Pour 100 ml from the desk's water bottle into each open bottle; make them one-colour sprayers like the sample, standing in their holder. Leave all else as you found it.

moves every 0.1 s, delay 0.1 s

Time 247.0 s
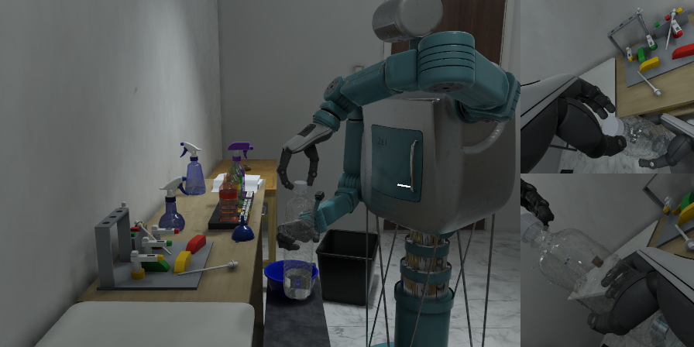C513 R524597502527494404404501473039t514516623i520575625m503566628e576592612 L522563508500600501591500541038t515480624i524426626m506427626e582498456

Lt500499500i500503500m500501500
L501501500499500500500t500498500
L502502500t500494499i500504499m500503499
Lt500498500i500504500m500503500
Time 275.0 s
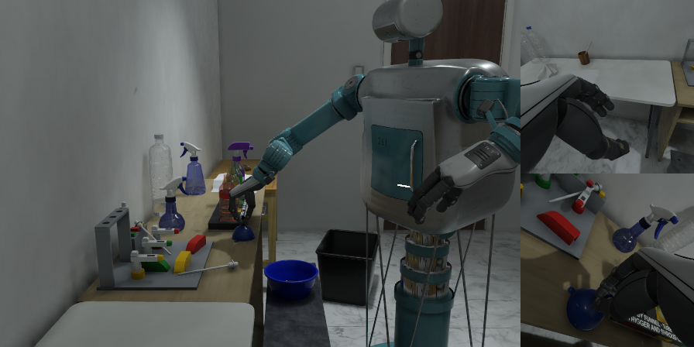C513 R485607574500600500405500530001t516537624i521551624m504555626e521561639 L568556428469585543582500558050t515486625i524421625m506421626e671517446

R499479500
R497469502501500500500
R494462504
R486452507501500499500
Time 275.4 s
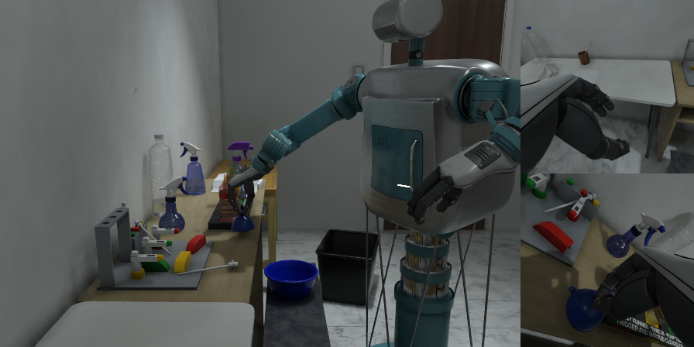C513 R484595574500600500405500530001t516537624i521551624m504555626e518557638 L568556428469585543582500558050t515486625i524421625m506421626e671517446

R480444511502499499500e484472502
R477439513502499499500e481460504
R475439514502499498500e481448507
R470445520503499497500e485442512
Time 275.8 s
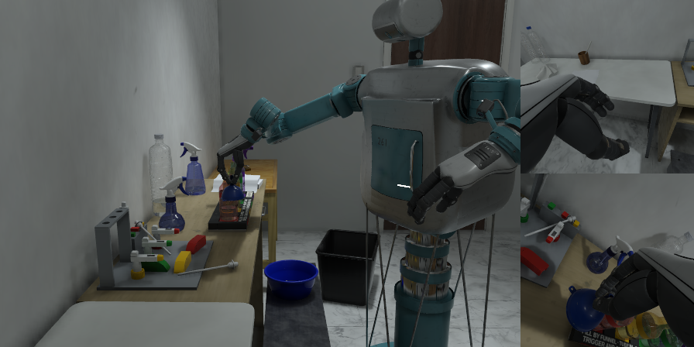C513 R475571579502600503404501529001t516537624i521551624m504555626e511541640 L568556428469585543582500558050t515486625i524421625m506421626e671517446

R465455529505499497500e492444516
R461476540505501496500e500461519
R460496548505502495500e505481519
R464516552504504496500e509497520
